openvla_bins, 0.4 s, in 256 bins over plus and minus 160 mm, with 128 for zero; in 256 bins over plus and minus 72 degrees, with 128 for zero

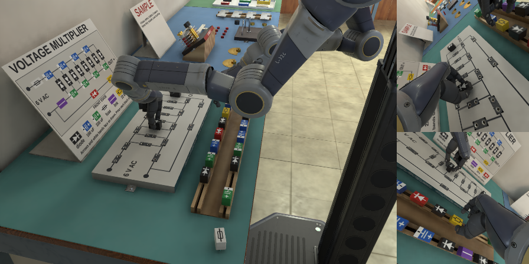R 88 -87 1040, 0 82 57, -97 -14 19, 21, tips 15 22 124, 15 72 125, 7 44 74, -10 40 66, -22 39 60. L -130 -29 994, 0 83 56, -22 55 -81, 7, tips 15 -31 124, 16 -60 125, 6 -45 63, -10 -43 56, -22 -42 51. Base. Camera 583, 0 -82 -57

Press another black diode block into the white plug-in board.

128 130 129 128 128 128 53 128 130 128 129 126 128 128 128 128 128 128 128 128 128 128 128 129 128 128 128 128 0 128 131 129 127 126 128 128 128 128 128 128 128 128 128 128 128 128 128
